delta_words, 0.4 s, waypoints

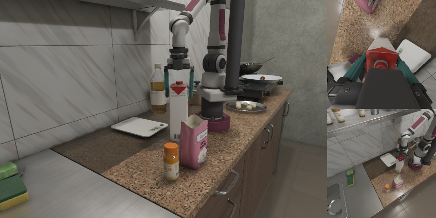R 57 183 822, 1 100 1, -98 0 18, 80. Camera 1168, 0 28 96, 100 2 0

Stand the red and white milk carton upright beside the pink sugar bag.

R down 14 tipaway 0
